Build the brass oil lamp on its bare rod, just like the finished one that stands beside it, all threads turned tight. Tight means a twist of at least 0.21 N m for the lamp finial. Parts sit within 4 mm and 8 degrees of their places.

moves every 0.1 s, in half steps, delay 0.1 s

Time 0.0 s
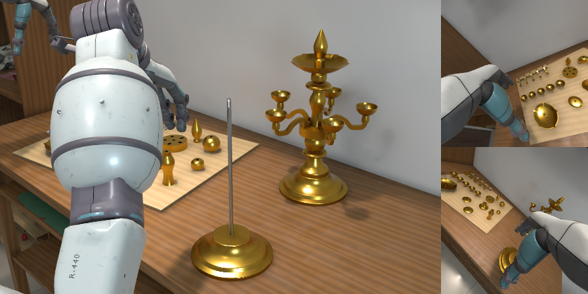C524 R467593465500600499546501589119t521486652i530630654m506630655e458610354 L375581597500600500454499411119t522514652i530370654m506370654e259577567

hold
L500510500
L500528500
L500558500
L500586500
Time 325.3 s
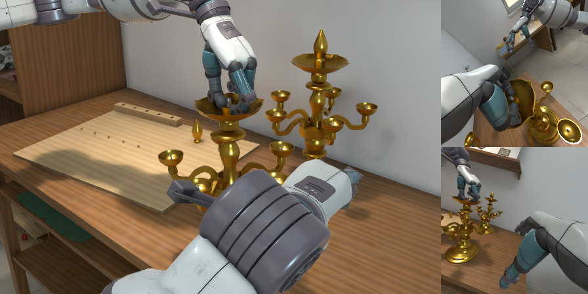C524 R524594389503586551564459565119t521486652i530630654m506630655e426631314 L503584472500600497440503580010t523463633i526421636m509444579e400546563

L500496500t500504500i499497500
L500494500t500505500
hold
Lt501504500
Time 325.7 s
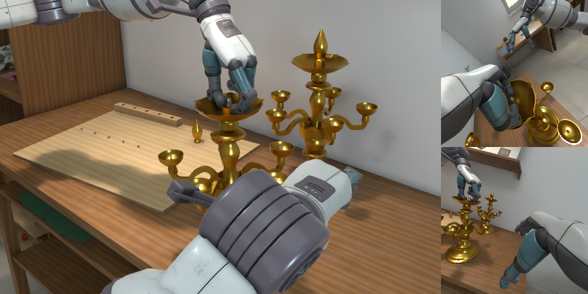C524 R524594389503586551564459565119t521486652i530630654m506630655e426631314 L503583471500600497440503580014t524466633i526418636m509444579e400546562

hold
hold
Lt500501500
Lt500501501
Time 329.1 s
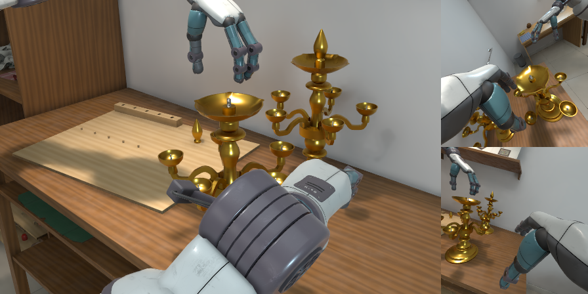C524 R524594389503586551564459565119t521486652i530630654m506630655e426631314 L497572501501600497416502554083t521493653i533391655m509389654e381537576

L479534631501452501500t500490500i500511500m500511500e420504541
L479542628501452501500t500490500i500511500m500511500e426510535
L477550627501452501500t500492500i500505500m500505500e430516531
L478558624503452500500t500498500i500505500m500505500e436512525
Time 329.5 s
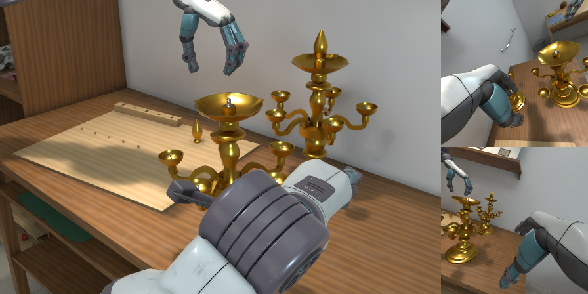C524 R524594389503586551564459565119t521486652i530630654m506630655e426631314 L493578527502600498403502524057t521481653i533404655m509403655e365538585

L480562621503452500500t500498500m501504500
L480566618503452500500m500502500
L481574616503452500500t501490499i500506499m500505499
L482578611501454499500t500499500i500500499m500501500e464526512
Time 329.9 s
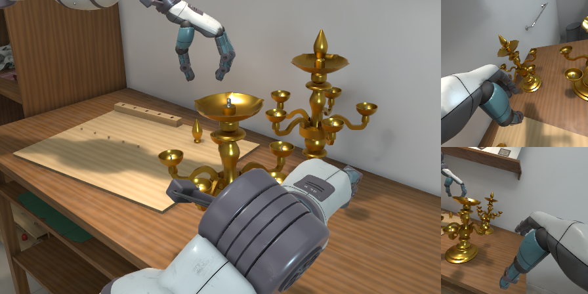C524 R524594389503586551564459565119t521486652i530630654m506630655e426631314 L488590552502600499400502490048t521477653i533409655m509408655e353542589

L482582609500454500500i500499500e470526509
L482586606501454501500e483528505
L482588606503452500500m500499500e484532504
L484588604503452500500e493534501
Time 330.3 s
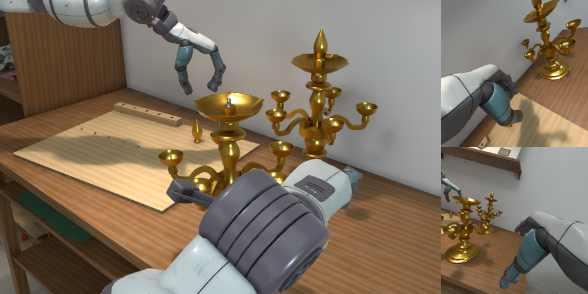C524 R524594389503586551564459565119t521486652i530630654m506630655e427631314 L484606574502600499409501459045t521475653i533409655m509409654e346548591

L482590606503454500500e497534500
L484588604501454501500e506534497
L484588599501456501500e510536496
L490590576503466500500e519536493
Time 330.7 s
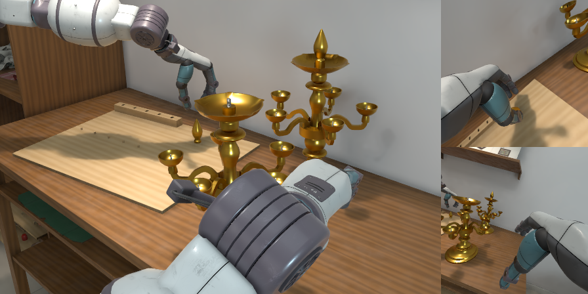C524 R524594389503586551564459565119t521486652i530630654m506630655e427631314 L480624595502600501427502432046t521475653i533409655m509409654e345554591

L493590551503478500500
L500572523503488500500
L498550507
L501524499
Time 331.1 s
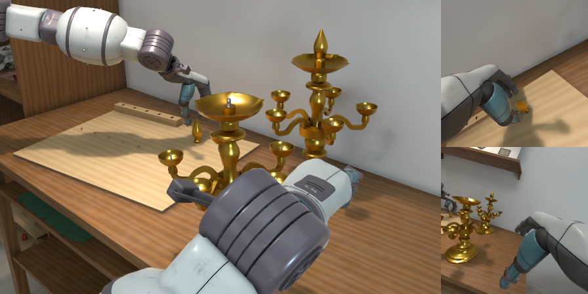C524 R524594389503586551564459565119t521486652i530630654m506630655e426631314 L478641607501600501440502420046t521475653i533409655m509409654e348562590

hold
hold
hold
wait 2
L503514497499502499500t500498500i500502500m500502500
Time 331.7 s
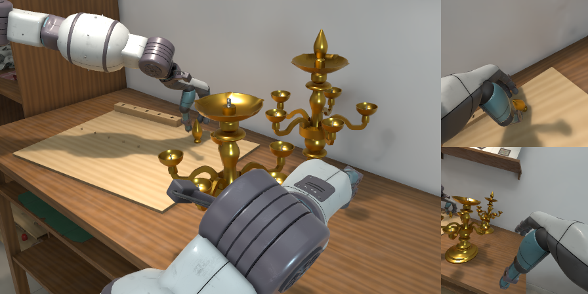C524 R524594389503586551564459565119t521486652i530630654m506630655e426631314 L478644607501600502441502419046t521475653i533409655m509409654e349563590

L503526494m500501500
L502534496t500492499i500504499m500503499
L501526499t500498500i500502500m500502500
L500516500t500494499i500503499m500503499e504500499
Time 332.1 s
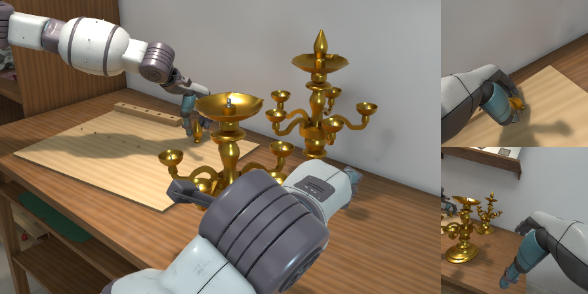C524 R524594389503586551564459565119t521486652i530630654m506630655e426631314 L478648607502600501440502420042t522473653i533411655m509410654e349565590

Lt500502500i500500501m500500501
hold
Lt500501501i500500501m500500501
Lt500497501i500504500m500505500
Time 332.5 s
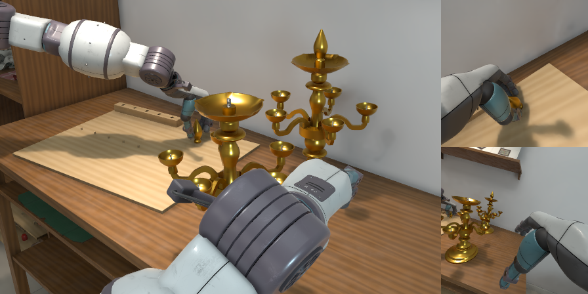C524 R524594389503586551564459565119t521486652i530630654m506630655e426631314 L478650607502600502440502420039t521471653i533412655m509412655e350565589

Lt500496500i500507499
Lt500495500i500507500m500505500
Lt500495500i500506500m500505500
Li500505500m500505500
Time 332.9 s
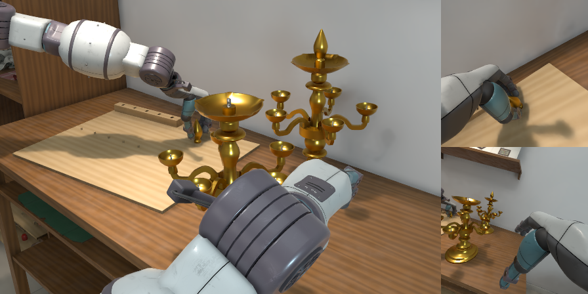C524 R524594389503586551564459565119t521486652i530630654m506630655e426631314 L478650607502600502440502420030t522468653i533418655m509416655e350565589

Lt500496500i500507500m500505500
Lt500497499i500503499m500502499
Lt501489497i499505498m500504498
Lt502482495i499507497m500507497
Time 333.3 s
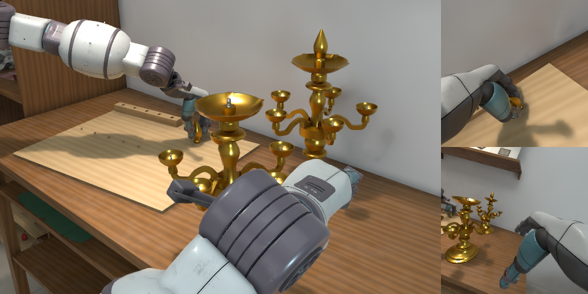C524 R524594389503586551564459565119t521486652i530630654m506630655e426631314 L478650607502600502440502420024t521466654i534423655m509420655e350565589

Lt502481494i499508497
Lt502481495i499510498m499509497
L500496500
L500488500i498510497
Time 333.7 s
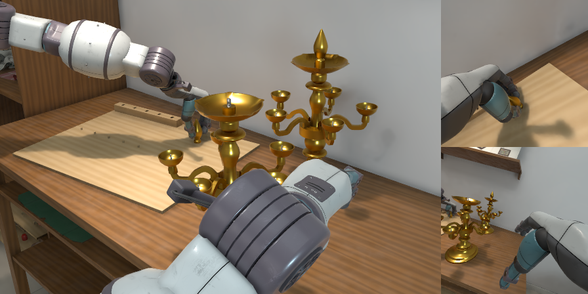C524 R524594389503586551564459565119t521486652i530630654m506630655e426631314 L478650607502600502440502420022t522463653i534422655m509420654e350565589

L500476500
L500462500
L500458500
L500468500
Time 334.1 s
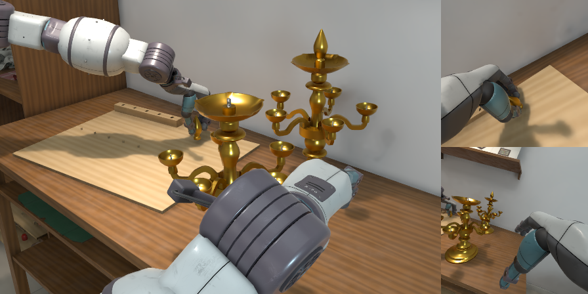C524 R524594389503586551564459565119t521486652i530630654m506630655e426631314 L478646607502600502440502420022t522464653i534423655m508421654e349564590

hold
hold
hold
hold
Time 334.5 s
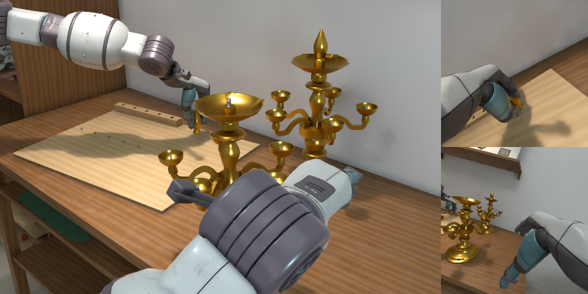C524 R524594389503586551564459565119t521486652i530630654m506630655e426631314 L478642607502600501440502420022t522464653i534423655m508421654e348563590

L500484497
L502468490
L505454468e504478502
L510448441e511474500
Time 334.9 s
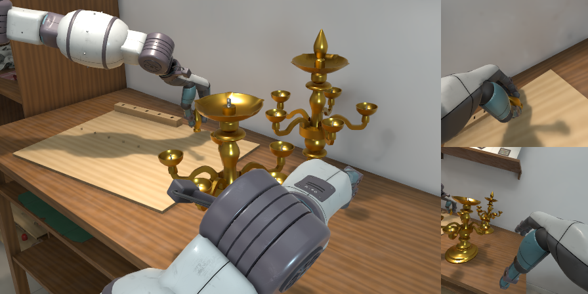C524 R524594389503586551564459565119t521486652i530630654m506630655e426631314 L479640606502600501440502420022t522464653i534423655m508421654e348562590

L516442415500498500500e521474496
L519434404e530476494
L519432399501498501500e536474491
L518434400501498501500e540474490
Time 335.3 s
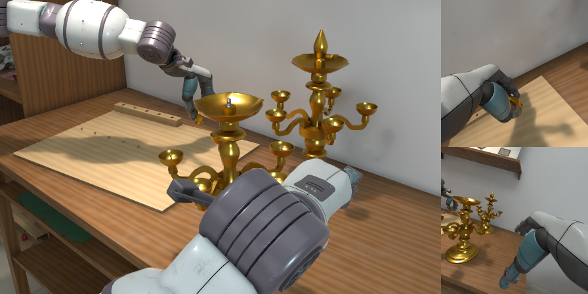C524 R524594389503586551564459565119t521486652i530630654m506630655e427631314 L481629592502600502441503419022t522464653i534423655m508421654e351557590

L518434400e543472487
L519432399499498501500e548472484
L519432399499498501500e551472481
L519434399500498500500e556472477
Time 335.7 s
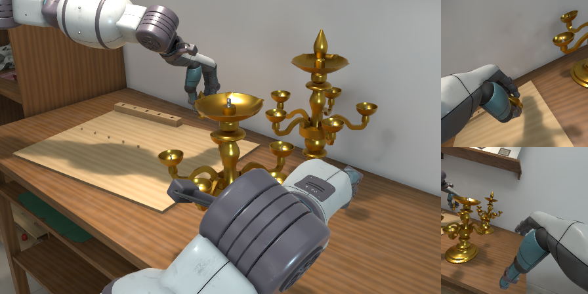C524 R524594389503586551564459565119t521486652i530630654m506630655e427631314 L485616572502600502442503419022t522464653i534423655m508421654e359552587

L519432399500498500500e560468473
L518432400e559466472
L519434401501498501500e562468469
L519434401501498501500e563464465
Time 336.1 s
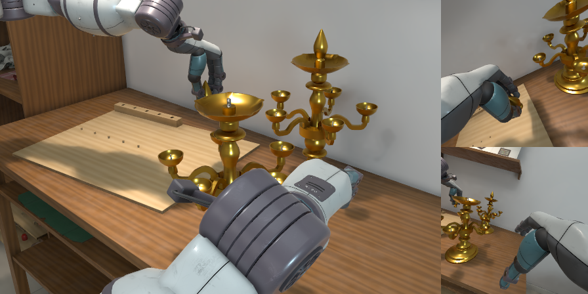C524 R524594389503586551564459565119t521486652i530630654m506630655e426631314 L489602552502600503443504418022t522464653i534423655m508421654e370546583

L519434399e565464460
L519432399500498500500e566464456
L519432399e568466452
L518436400499498501500e565462449
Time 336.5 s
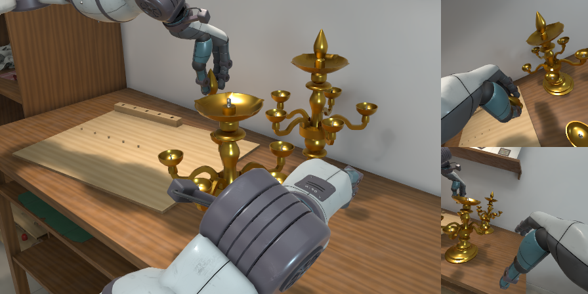C524 R524594389503586551564459565119t521486652i530630654m506630655e426631314 L493589532502600503444504417022t522464653i534423655m508421654e383539575

L518432400500498500500e565458443
L516434399e559442440
L518440397501498501500e555424433
L518436397e548398423
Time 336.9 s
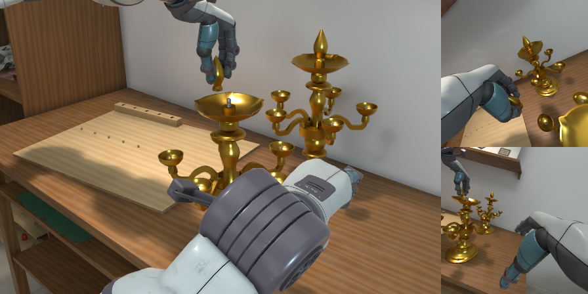C524 R524594389503586551564460565119t521486652i530630654m506630655e427631314 L497576511502600503446504416022t522464653i534423655m508421654e396530565

Re497500503 L518438394500498500500e541392416
L515444394500498500500e539404413
L512458397500496500500e543442417
L511468401e539450419
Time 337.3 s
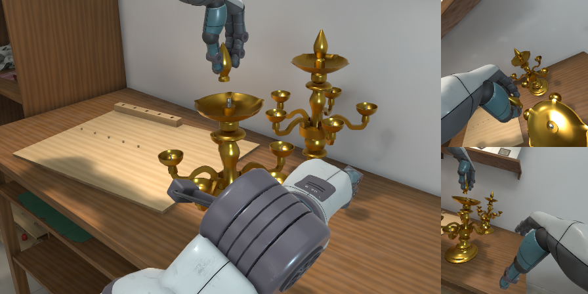C524 R524594389503586551564459565119t521486652i530630654m506630655e427631314 L500565490502600504447504415022t522464653i534423655m508421654e405511548

L508488412e527450427
L503502428e523464440
L500518456
L500528483
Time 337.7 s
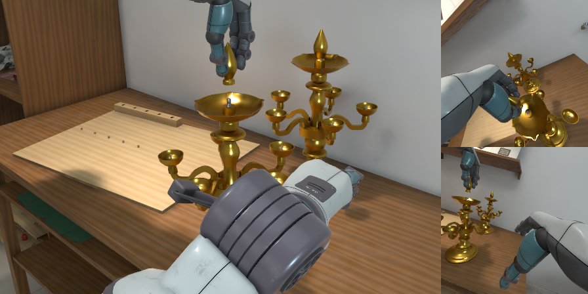C524 R524594389503586551564459565119t521486652i530630654m506630655e427631314 L502561472502600504448505415022t522464653i534423655m508421654e411501534

L500522500
L500512503
hold
hold
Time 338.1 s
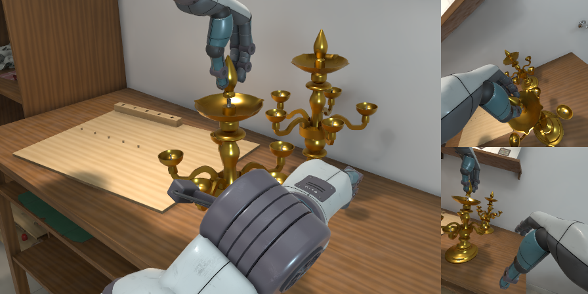C524 R524594390503586551564459565119t521486652i530630654m506630655e427631314 L502566470502600504448504415022t522464653i534423655m508421654e413504533

hold
hold
hold
hold
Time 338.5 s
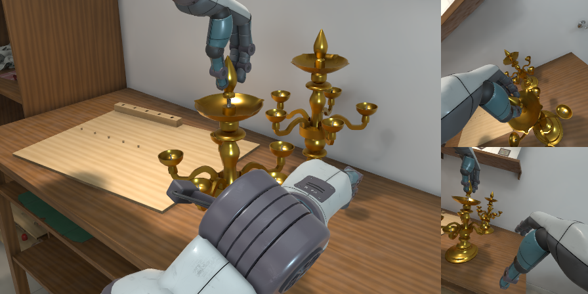C524 R524594389503586551564459565119t521486652i530630654m506630655e427631314 L502566470502600504448505415022t522464653i534423655m508421654e413504533

L500502503
L500502506499498501500
L500502506
L500500503
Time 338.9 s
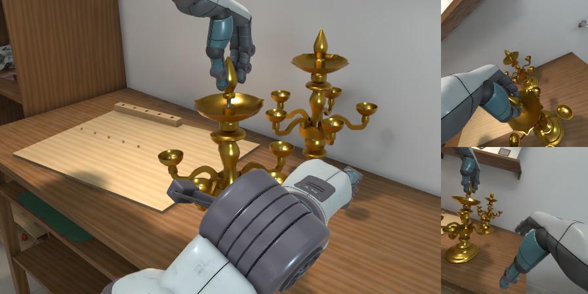C524 R524594389503586551564459565119t521486652i530630654m506630655e427631314 L502566471502600504448504415022t522464653i534423655m508421654e413504533

L500502500
L499506499
L499508499
L500510500
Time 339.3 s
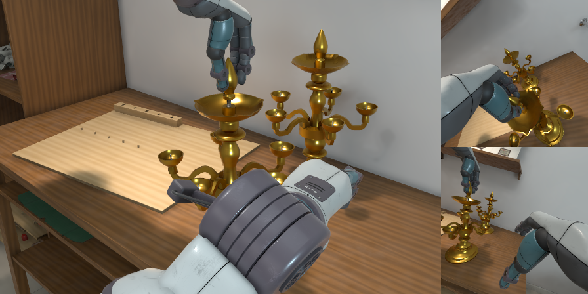C524 R524594389503586551564459565119t521486652i530630654m506630655e427631314 L502567471501600503449504414021t522464653i534423655m508421654e413505533

hold
hold
Lt501481494
hold
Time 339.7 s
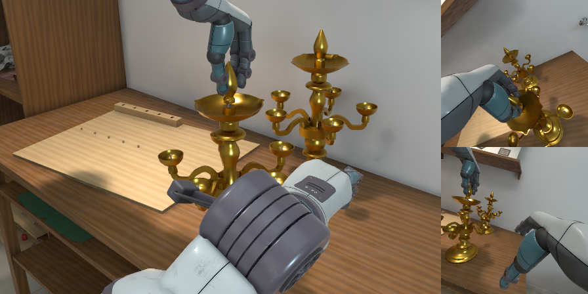C524 R524594389503586551564459565119t521486652i530630654m506630655e427631314 L502569471501600503449503414022t522464653i534423655m508421654e414506533

hold
L500500500t501484496i499508498m500508497
L500502500t501485496m500507497
L500504500t501486496i499507498
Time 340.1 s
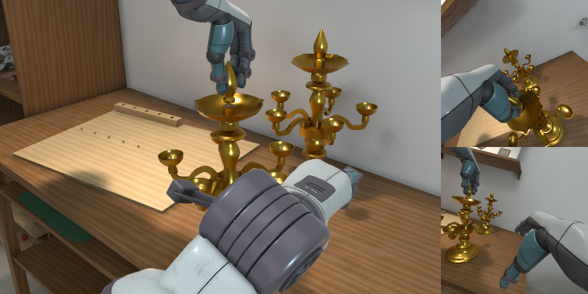C524 R524594389503586551564459565119t521486652i530630654m506630655e427631314 L502568471501600503449503414022t521464653i534423655m508421655e414506533

L500506500t501487497m500506497
hold
Lt501487497i498506498
L499500501501510499500
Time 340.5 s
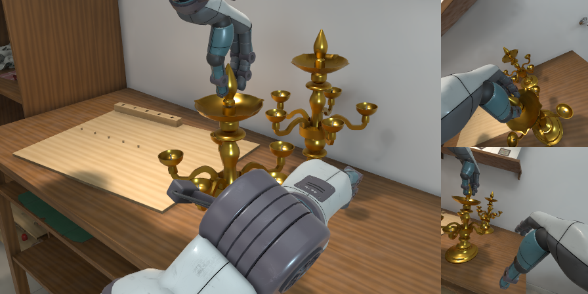C524 R524594389503586551564459565119t521486652i530630654m506630655e427631314 L502569471501600503449504414022t521464653i534423655m509421654e414506533

L499500501501526499500m500505498e484498524
L499500501500554500500
L497500503500578500500t501488497e453514575
L497500503500598500500t502488497e441526592
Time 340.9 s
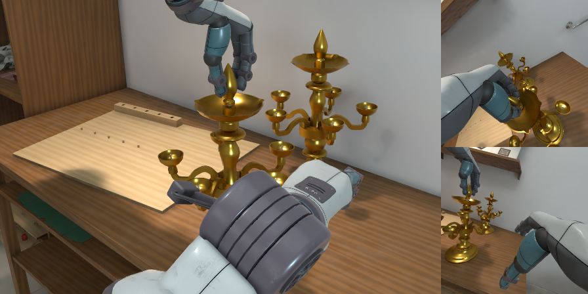C524 R524594389503586551564459565119t521486652i530630654m506630655e427631314 L502569471502600504434504425022t521464653i533423655m509420654e411506538

L497500503500608500500e434538599
L498500504497608500500e436538589
L498500504497602500500e438500562
L498498504497592500500e450494546
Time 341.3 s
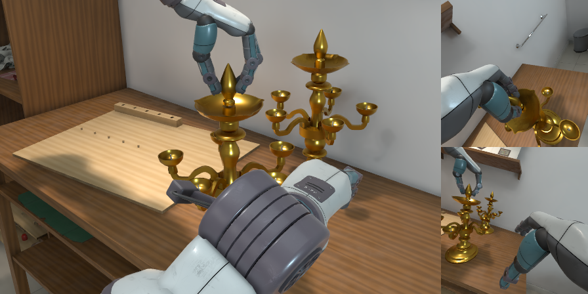C524 R524594389503586551564459565119t521486652i530630654m506630655e427631314 L502570471503600502401503485022t522464653i533422655m509420654e400512555

L500498503497582500500e471522536
L501500504497578500500
L501500504497576500500
L501498504497576500500e517578512
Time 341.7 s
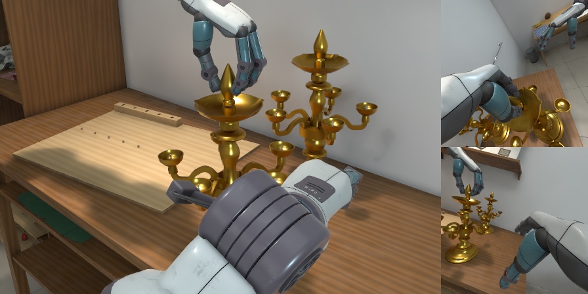C524 R524594389503586551564459565119t521486652i530630654m506630655e427631314 L502570471503600500410503543022t522464653i533422655m509420654e394515562

L503500503497576500500
L503498503499580501500
L503500503499586501500t499489497e550566466
L504500502499592501500
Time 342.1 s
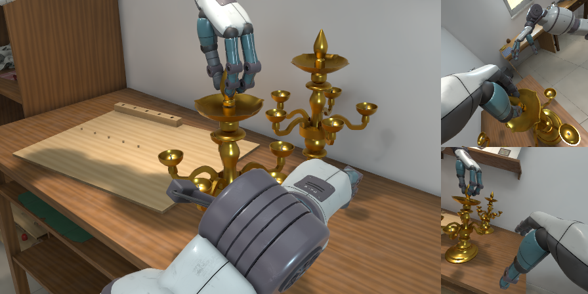C524 R524594389503586551564459565119t521486652i530630654m506630655e427631314 L501570471503600498444503583022t523464653i533422655m509420654e399531562

L504498502501602501500
L504500502501608501500e583528404
L504498499501604501500
L504498499501592501500e567494400
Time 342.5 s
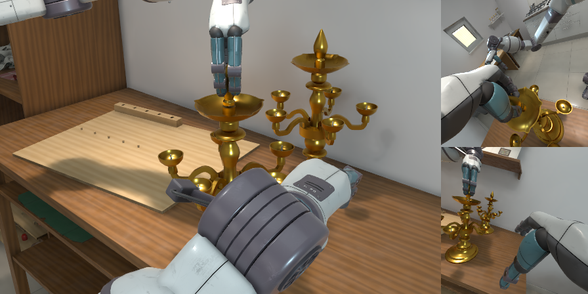C524 R524594389503586551564459565119t521486652i530630654m506630655e426631314 L502570472501600496510504599022t522463653i533421655m509420654e412540549

L503498497501568501500
L503498497503544503500
L501498499503520503500
L501498499503508500500
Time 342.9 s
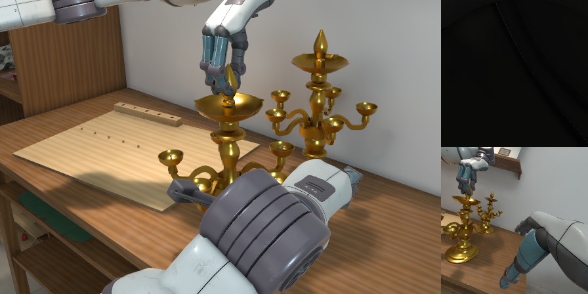C524 R524594389503586551564459565119t521486652i530630654m506630655e427631314 L502570472499600495556505583022t523464653i533422655m509420654e422540534

Lt498489497i499507498
hold
hold
L501498499501486501500t499495499i500503499m500503499
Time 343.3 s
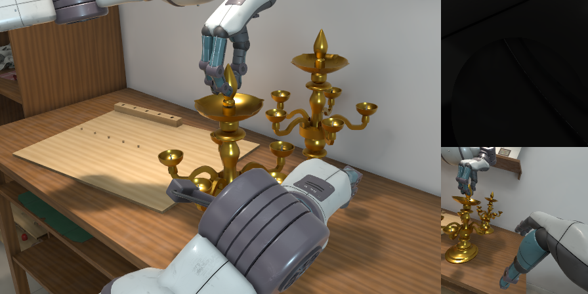C524 R524594389503586551564459565119t521486652i530630654m506630655e427631314 L502570472499600496559504581022t522464653i533422655m509420654e423540532

L501498499501466501500t501500500i499500500m500501500e484496532
L501498501503440500500t500501500i500499500m500499500
L501498501501416499500m500499500e443496588
L500498500499400499500t500501500i500499500m500499500
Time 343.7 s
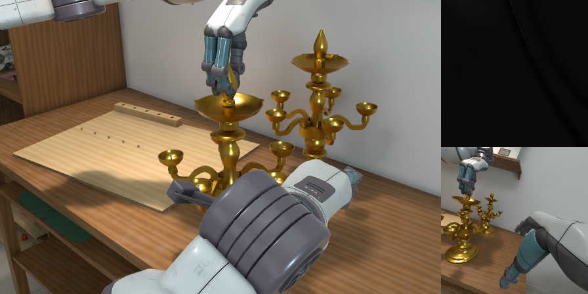C524 R524594389503586551564459565119t521486652i530630654m506630655e427631314 L502570471499600498540502591025t523465653i533420655m509419655e420539538

L499498501497394500500t500502500i499499500m500498500e422482597
L497498500496396498500t500505500i499495500m500495500
L497496500497404497500i499494499e425448569
L497498497497412497500t499503500i500494499
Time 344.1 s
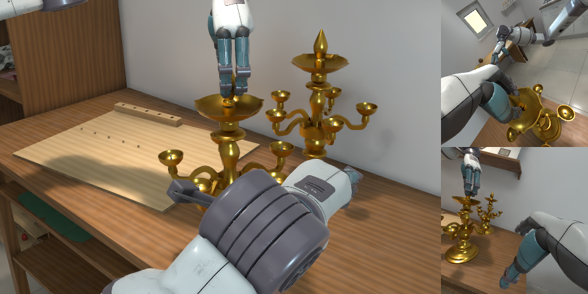C524 R524594389503586551564459565119t521486652i530630654m506630655e427631314 L502570472500600499472501596030t522467653i533417655m509417654e406535556

L497498497497418497500i501498500e448426530
L497502497497420497500
L499498499497424497500i500502500e469416499
L497498497499424499500
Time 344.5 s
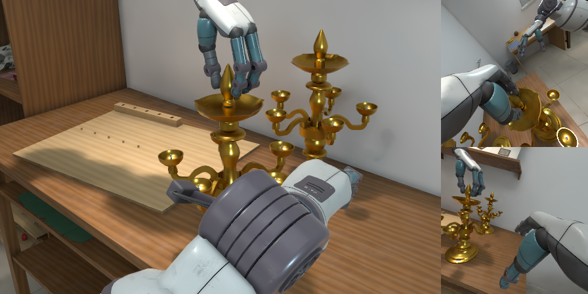C524 R524594389503586551564459565119t521486652i530630654m506630655e426631314 L502570472501600499424502565037t522470653i534412655m509414655e395521562

L499498499499424499500i500501500
L500498497501422499500e513468473
L500500497501416499500e539522474
L502504496500404500500e555530462
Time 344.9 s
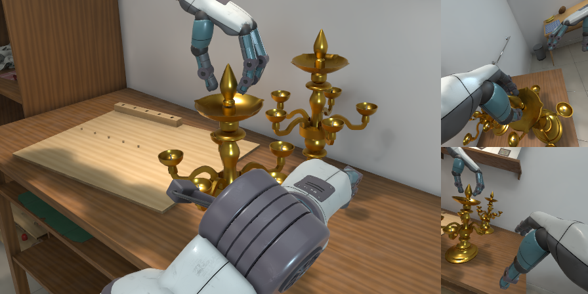C524 R524594389503586551564459565119t521486652i530630654m506630655e427631314 L502569472502600499402502518036t521471653i534414655m509414655e394509559

L504500499500396500500t500497500i500504500m500503500
L504498496501388499500t500495500i500506500m500505500
L502496493504386499500i500506500m500505500e566462398
L500500494504390502500t500501500i500506500m500505500
